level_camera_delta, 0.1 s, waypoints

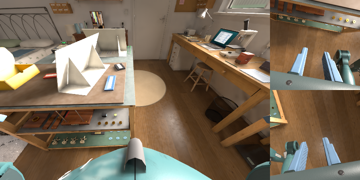R 437 250 145, 0 96 27, 100 0 -1, 33. L -440 249 149, -1 96 28, 100 1 0, 33. Base. Head 0 42. Camera 409, 0 67 74, 100 0 0

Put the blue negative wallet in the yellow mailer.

R499500501501499500500 L500500500500500500500 B527450568 E500499
